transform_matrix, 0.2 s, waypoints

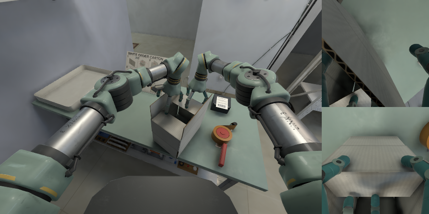R 644 -184 192, -13 11 -98, -94 -33 9, 101, tips 0 -58 147, 50 29 146, -51 29 147. L 615 -42 219, 9 11 -99, 65 75 14, 129, tips 0 73 147, 60 -37 147, -63 -37 147. Base. Head 0 46. Camera 109 -2 708, 69 0 -72, 0 -100 0
right matrix: 0.314 -0.940 -0.133 0.644 -0.937 -0.329 0.114 -0.184 -0.151 0.088 -0.985 0.192; gripper: 0.101; thumb: 0.000 -0.058 0.147; index: 0.050 0.029 0.146; middle: -0.051 0.029 0.147
left matrix: -0.758 0.646 0.088 0.615 0.652 0.750 0.113 -0.042 0.007 0.143 -0.990 0.219; gripper: 0.129; thumb: 0.000 0.073 0.147; index: 0.060 -0.037 0.147; middle: -0.063 -0.037 0.147
base: 0.000 0.000 0.000
head: -0.001 0.800

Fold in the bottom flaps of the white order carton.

right matrix: 0.315 -0.940 -0.131 0.644 -0.937 -0.330 0.111 -0.183 -0.147 0.088 -0.985 0.191; gripper: 0.100; thumb: 0.000 -0.057 0.147; index: 0.050 0.030 0.146; middle: -0.049 0.029 0.147
left matrix: -0.759 0.644 0.097 0.616 0.651 0.751 0.110 -0.042 -0.002 0.147 -0.989 0.218; gripper: 0.126; index: 0.056 -0.036 0.148; middle: -0.064 -0.037 0.147
head: 0.002 0.800
